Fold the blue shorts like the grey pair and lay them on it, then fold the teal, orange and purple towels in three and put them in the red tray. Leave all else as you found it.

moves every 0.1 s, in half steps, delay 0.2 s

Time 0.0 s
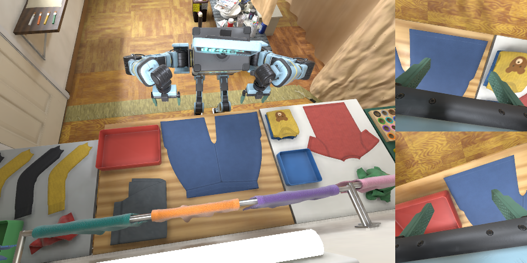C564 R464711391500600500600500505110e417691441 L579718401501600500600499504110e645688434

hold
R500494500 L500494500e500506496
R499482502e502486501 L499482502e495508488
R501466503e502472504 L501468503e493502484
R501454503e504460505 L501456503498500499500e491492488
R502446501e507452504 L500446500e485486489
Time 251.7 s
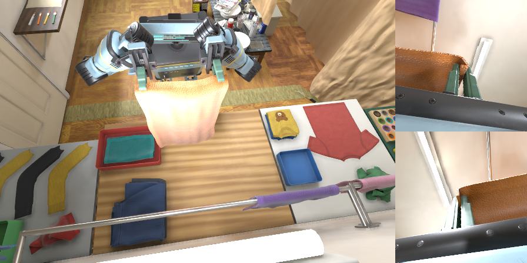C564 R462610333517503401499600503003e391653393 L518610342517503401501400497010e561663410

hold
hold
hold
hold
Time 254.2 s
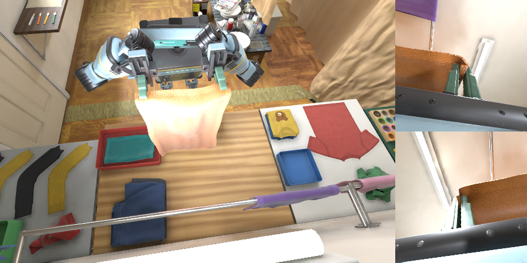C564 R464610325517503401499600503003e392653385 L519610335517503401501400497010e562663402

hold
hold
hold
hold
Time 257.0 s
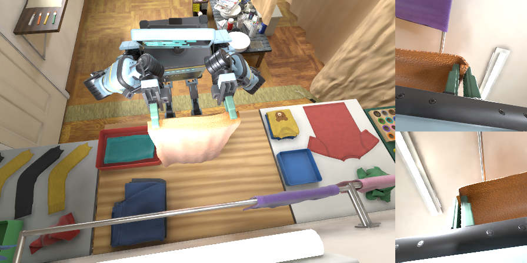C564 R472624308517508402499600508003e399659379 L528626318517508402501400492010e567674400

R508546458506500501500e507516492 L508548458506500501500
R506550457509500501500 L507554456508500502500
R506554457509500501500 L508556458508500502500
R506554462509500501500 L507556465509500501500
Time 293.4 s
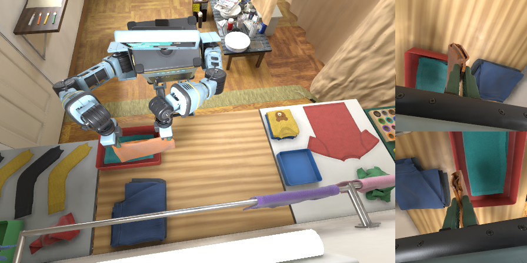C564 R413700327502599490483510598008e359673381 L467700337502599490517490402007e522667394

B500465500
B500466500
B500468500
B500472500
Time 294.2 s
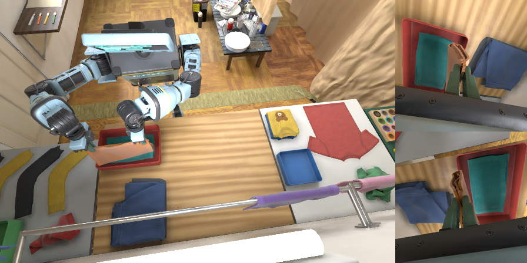C564 R386700323502599490483510598008e332673376 L440700332502599490517490402007e494667389

hold
hold
hold
R500500500 L500500500
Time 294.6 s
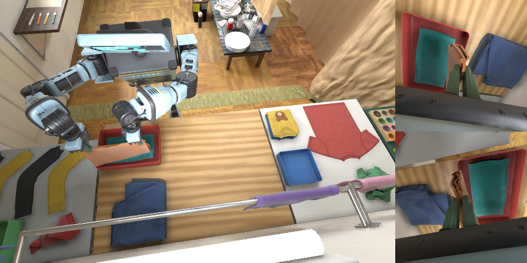C564 R383700322502599490483510598008e328673375 L437700332502599490517490402007e490667389

hold
hold
hold
hold
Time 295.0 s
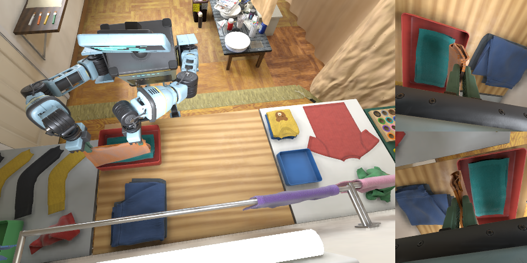C564 R383700322502599490483510598008e328673375 L438700332502599490517490402007e490667389

hold
hold
R498504499 L499504497
R497510498500502500500 L499510495500502500500
R498516496 L498516492
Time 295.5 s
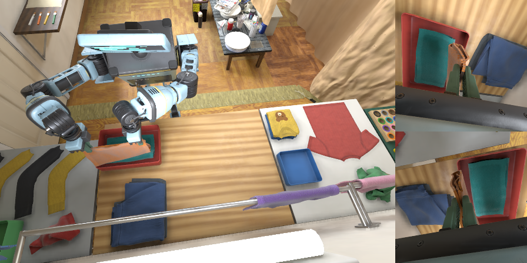C564 R383700322502599490483510598008e328673375 L438700332502599490517490402007e490667389

R498518496500502500500 L498520492500502500500
R496524495500504500500 L498524492500502500500
R496528495 L496528491500504500500
R495534497500504500500 L494534490
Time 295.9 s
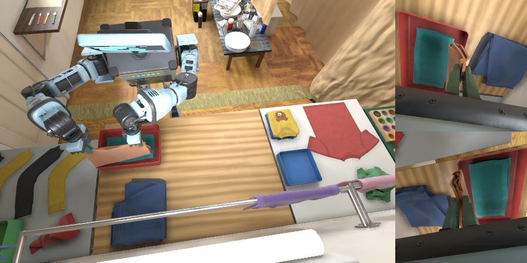C564 R383703322502599490484510598008e327674375 L437703330502599490516489402007e490669388

R495538497 L496540491500502500500
R497542498 L499544495500502500500
R500544500 L501544498
R501546503 L501546503
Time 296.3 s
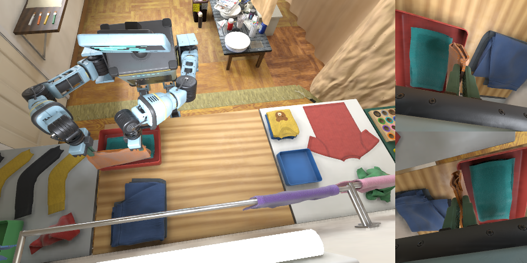C564 R382710321501599489487511599008e325678375 L436710328501599490514489402007e489673387

R500548504497502501500e486514504 L499546506498500499500e517516498
R498542508 L499542509
R497532512497500498500 L499532513497500501500
R496526523497500498500 L498526524496500500500
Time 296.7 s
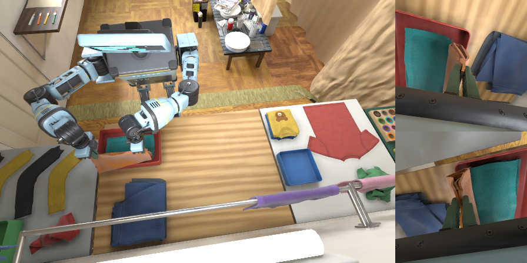C564 R382720321501599489487511598008e323682376 L436720328502599489513489402007e492678386

R496520535496500500500 L496520535494500499500
R496518544496500500500 L494518543494500499500
R495518545494500499500 L495518545496500500500
R494520543496500500500 L494520543497500498500
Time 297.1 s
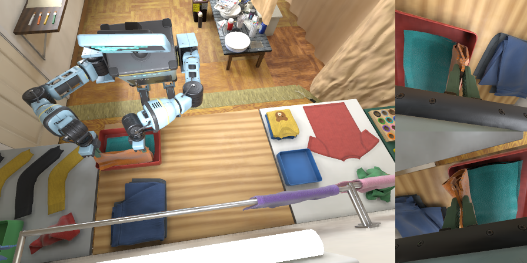C564 R381726326502599486487515598008e318685379 L435726333502599485513485402007e498680385

R493522540497500501500 L496522539497502498500
R495524536497500501500 L495524536
R496526535497500498500 L495526536497500501500
R493528535 L495528536e513502501
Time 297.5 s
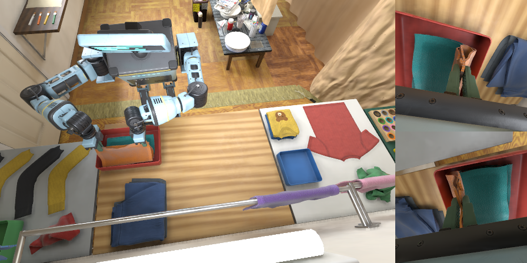C564 R380731335502598482487518597008e312687383 L434731342503598481513481403007e503682386

R494530534498500499500e480506519 L496530535498500499500e511506502
R497530533 L495530532e509512501
R496530530 L496532530e507514500
R496534530 L496532530
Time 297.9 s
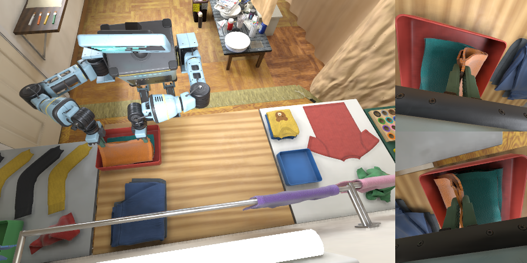C564 R379737343503598480487520597008e308690387 L433737350502598480513479403007e506683386

R495534529 L496534530
R496534528502500501500 L497534526503500499500
R498536524 L498536524
R496532519502502501500 L496532519502500501500
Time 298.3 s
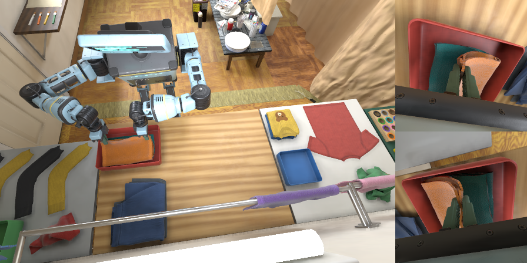C564 R378743349503598480487521597008e305692390 L432743357503598480513479403007e507687386

R497528514504502500500 L498530515503500502500
R498526511504500500500 L498526511504500500500
R499522509504500500500 L499522509
R499516506 L499516506503500499500
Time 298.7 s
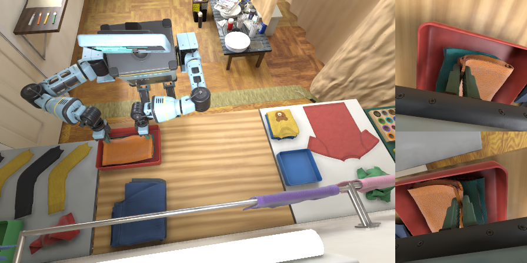C564 R377750354502598482487518597008e304695391 L432751361502598482513482403007e507691385

R500512504502500501500 L500512504504500500500
R501508503502500501500
hold
hold
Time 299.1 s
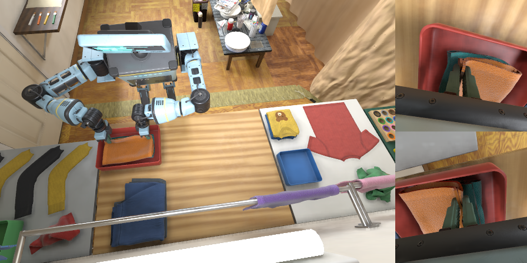C564 R377754355502599484487516598008e304696391 L432754362502599484513484402007e507693385

hold
hold
hold
R498500503503500499507 L501502503502500501500
R499500506504500500510 L500502504504500500509
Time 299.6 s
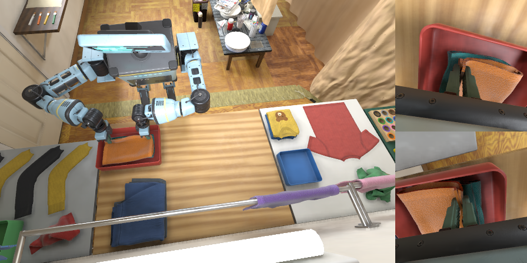C564 R377755355502599484487516598008e304697391 L432755362502599485513485402007e507694385

R499502506506500501507 L499502509506500501500
R500502507508500502509 L499500509508500502511
R498500511509500501500e504492498 L498500511509500501500
R499500513511500502521 L498500511509500501511
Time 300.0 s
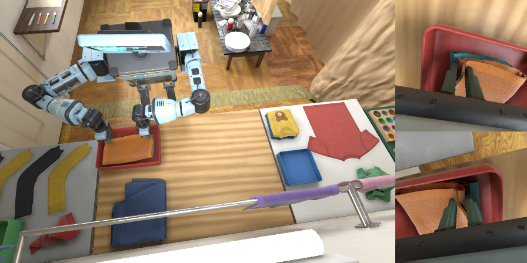C564 R377755356501599488487512598016e304697391 L431755364501599488513488402023e507694385

R497500512511500502500 L497500512511502502500
R498500511511500502500 L498500511511500502503
R499500509509500501500 L499500509511500502500
R499500506507500500500 L499500506508500502500
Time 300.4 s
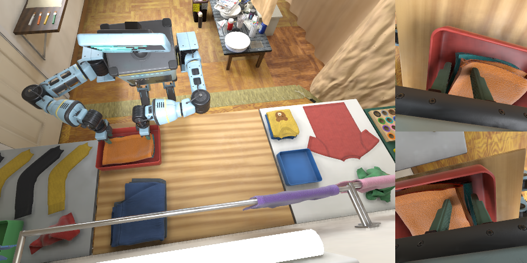C564 R377755359500600495487505599038e304696390 L431755366500600495513495401040e507695385

R500500504504500500500 L500500504504500500500
R500500500502500501503
hold
hold
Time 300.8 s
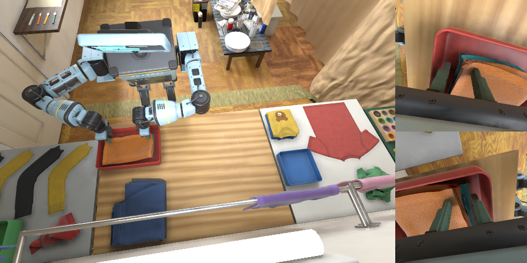C564 R376755360500600500487500599039e305696390 L431755367500600500513500401041e507696385

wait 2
R500492500 L500492500
R500482500 L500482500
R500470500 L500470500e500478500
R500464500 L500464500e502472501
